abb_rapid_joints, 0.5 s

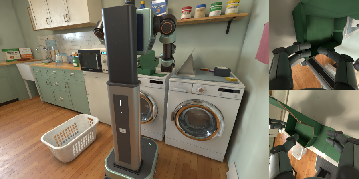R joints 24 -1 97 33 -93 94, 601 -101 975, 38 56 -74, 21 -83 -52, 74, tips 0 -52 146, 12 38 140, -12 40 143. L joints 45 6 57 41 -105 79, 616 155 933, -6 -58 -81, -27 -78 57, 16, tips 0 17 130, 12 -16 130, -12 -15 130. Torso joints 745. Base. Camera -799 -339 1195, 88 33 -35, 35 -94 -3
T_ROB_R: MoveAbsJ [23.7,-1.1,96.9,32.7,-93.0,94.4], vmax, fine, tool0;
T_ROB_R: g_MoveTo 73.6;
T_ROB_R: Set_thumb [0.0,-51.5,145.9];
T_ROB_R: Set_index [11.5,38.2,140.2];
T_ROB_R: Set_middle [-11.5,40.1,142.8];
T_ROB_L: MoveAbsJ [44.6,5.8,57.0,40.6,-104.7,78.9], vmax, fine, tool0;
T_ROB_L: g_MoveTo 15.7;
T_ROB_L: Set_thumb [0.0,17.2,129.8];
T_ROB_L: Set_index [11.5,-16.1,130.1];
T_ROB_L: Set_middle [-11.5,-15.0,129.9];
Set_torso [745.3];
Set_base [0.0,0.0,0.0];

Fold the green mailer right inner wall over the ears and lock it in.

T_ROB_R: MoveAbsJ [29.8,-4.9,91.7,23.1,-99.0,110.1], vmax, fine, tool0;
T_ROB_R: g_MoveTo 44.0;
T_ROB_R: Set_thumb [0.0,-30.5,129.5];
T_ROB_R: Set_index [11.5,28.6,130.4];
T_ROB_R: Set_middle [-11.5,27.5,130.4];
T_ROB_L: MoveAbsJ [44.0,5.6,55.3,41.2,-103.3,78.0], vmax, fine, tool0;
T_ROB_L: g_MoveTo 28.7;
T_ROB_L: Set_thumb [0.0,17.3,129.8];
T_ROB_L: Set_index [11.5,-16.5,130.9];
T_ROB_L: Set_middle [-11.5,-41.0,139.9];
Set_torso [744.5];
